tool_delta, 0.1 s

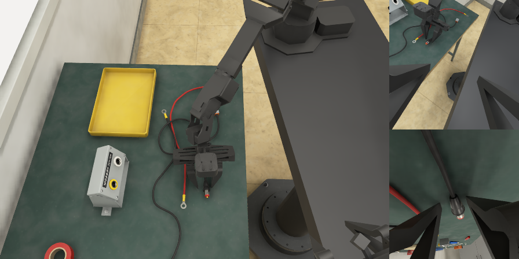R 8 771 269, 3 84 -55, 100 1 7, 35. L 214 529 95, -23 73 64, 94 0 34, 66. Camera 786, -2 87 49, 100 2 0

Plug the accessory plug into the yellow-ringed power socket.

R500501500500500500488 L500500500500500500500
